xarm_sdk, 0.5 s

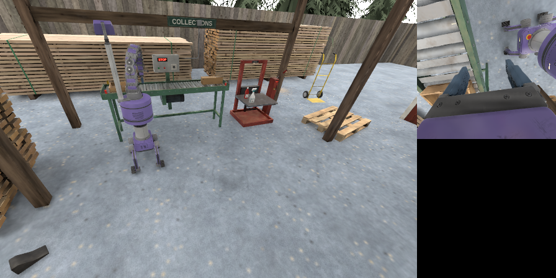R 468 -124 514, 0 1 -100, -100 1 0, 82. Base. Camera -2027 -34 1291, 74 -33 -58, -37 -93 6
arm.set_servo_cartesian([468.3, -124.4, 513.6, -179.8, 0.5, -90.6])
arm.set_gripper_position(743)
base.move(0.0, 0.0, 0.0)

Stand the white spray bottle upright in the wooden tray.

arm.set_servo_cartesian([421.5, -239.1, 531.7, -180.6, 0.4, -90.6])
arm.set_gripper_position(836)
base.move(-0.1, -0.1, 0.0)
